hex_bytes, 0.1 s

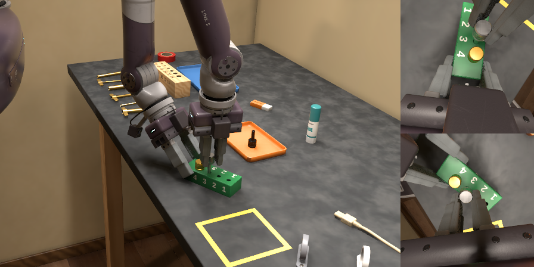R 43 514 885, -2 99 12, 96 -1 27, 19. L 8 558 927, 54 75 -38, -57 0 -82, 44. Camera 583, 2 46 89, 100 -4 0

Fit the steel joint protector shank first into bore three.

7FE7FF811800800800FC2800800800800800800A24
